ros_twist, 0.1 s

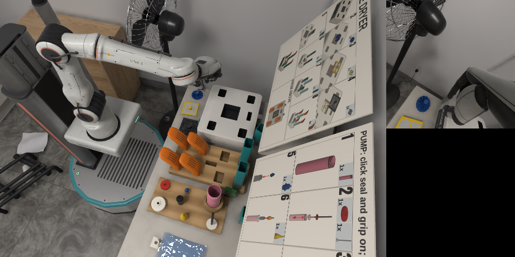R 520 242 81, 14 10 -99, 12 99 12, 9, tips 21 45 176, 22 88 178, 9 62 106, -14 57 94, -30 55 85. Base. Camera 731 -470 979, -19 46 -87, 95 30 -4

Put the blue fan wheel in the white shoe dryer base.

twist: {linear: {x: -0.045, y: 0.015, z: -0.042}, angular: {x: -0.13, y: 0.08, z: 0.69}}
gripper: {position: 0.009}
thumb: {thumb_x: 0.000, thumb_y: 0.000, thumb_z: 0.000}
index: {index_x: 0.000, index_y: 0.000, index_z: 0.000}
middle: {middle_x: 0.000, middle_y: 0.000, middle_z: 0.000}
ring: {ring_x: 0.000, ring_y: 0.000, ring_z: 0.000}
little: {little_x: 0.000, little_y: 0.000, little_z: 0.000}
cmd_vel: {linear: {x: 0.000, y: 0.000}, angular: {z: 0.00}}
